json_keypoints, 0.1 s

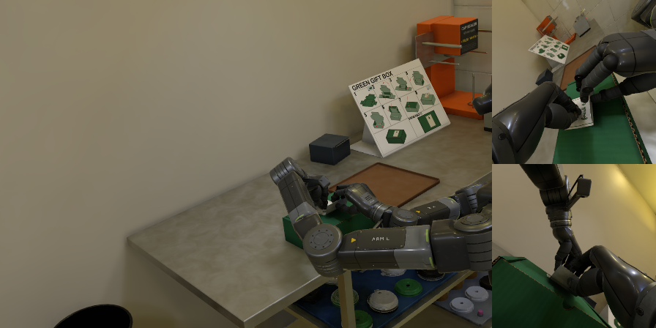R 581 118 115, 90 -3 -44, 44 6 89, 4, tips 15 38 123, 20 58 125, 3 57 125, -12 51 121, -27 54 109. L 634 128 94, 7 -21 -98, -29 93 -22, 0, tips 12 -46 123, 21 -48 125, 3 -51 125, -12 -51 122, -28 -53 109. Base. Camera -551 1175 914, 77 -52 -38, -60 -79 -14
{"right": {"points": [473.7, 121.5, 168.0, 576.0, 117.8, 104.2, 586.6, 119.2, 125.6], "thumb": [14.7, 38.4, 123.3], "index": [19.9, 57.7, 124.7], "middle": [3.3, 56.8, 124.8], "ring": [-12.3, 50.8, 120.8], "little": [-27.2, 54.4, 109.4]}, "left": {"points": [625.7, 153.5, 210.6, 631.2, 137.6, 91.4, 637.0, 118.9, 95.8], "thumb": [11.8, -45.5, 122.6], "index": [21.2, -47.6, 124.6], "middle": [3.2, -50.7, 125.3], "ring": [-12.4, -50.8, 121.7], "little": [-27.7, -52.7, 109.3]}, "base": [0.0, 0.0, 0.000]}

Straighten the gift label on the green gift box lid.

{"right": {"points": [474.2, 121.6, 168.6, 572.8, 117.5, 97.5, 590.8, 119.8, 133.8], "thumb": [15.7, 27.4, 124.3], "index": [20.9, 63.7, 125.7], "middle": [4.3, 63.4, 124.8], "ring": [-12.3, 59.2, 120.8], "little": [-27.2, 61.4, 109.4]}, "left": {"points": [626.4, 153.4, 201.5, 630.7, 138.3, 82.1, 636.5, 119.6, 86.3], "thumb": [15.9, -53.6, 119.6], "index": [20.7, -44.0, 122.8], "middle": [4.3, -46.8, 123.3], "ring": [-12.4, -50.7, 121.7], "little": [-27.9, -52.8, 109.3]}, "base": [0.2, 0.0, 0.000]}
